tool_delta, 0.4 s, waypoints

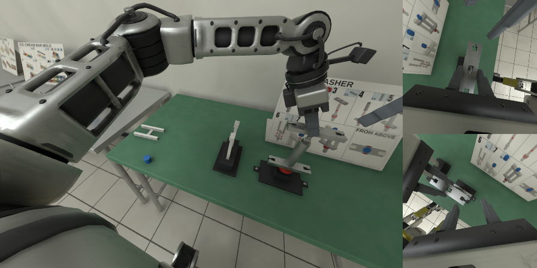R 361 162 228, -14 94 31, 91 0 40, 51. L 278 216 260, 46 87 -19, -38 0 -93, 32. Base. Head 24 43. Camera 456, 0 68 73, 100 0 0

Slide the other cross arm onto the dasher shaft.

R500500500500500500500 L500498501500500500490 B500500500 E499500
